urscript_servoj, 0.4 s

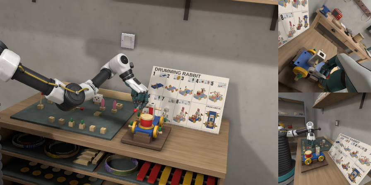R joints 36 46 68 -1 -102 74, 415 -677 149, -4 -2 -100, -20 -98 3, 7, tips 15 36 124, 24 57 125, 6 58 125, -10 43 56, -22 42 51. Torso joints 343. Base. Camera -991 -846 690, 94 12 -32, 15 -98 9
servoj([0.6286, 0.8019, 1.1870, -0.0172, -1.7782, 1.2943])
rq_move(236)
set_thumb([0.015, 0.036, 0.124])
set_index([0.024, 0.057, 0.125])
set_middle([0.006, 0.058, 0.125])
set_ring([-0.010, 0.043, 0.056])
set_little([-0.022, 0.042, 0.051])
set_torso([0.343])
set_base([0.000, 0.000, 0.0000])

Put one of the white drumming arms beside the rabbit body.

servoj([0.6134, 0.8133, 1.1804, -0.0270, -1.7409, 1.2949])
rq_move(255)
set_thumb([0.017, 0.053, 0.118])
set_index([0.022, 0.049, 0.122])
set_middle([0.006, 0.051, 0.122])
set_little([-0.021, 0.042, 0.051])
set_base([0.000, 0.000, 0.0002])
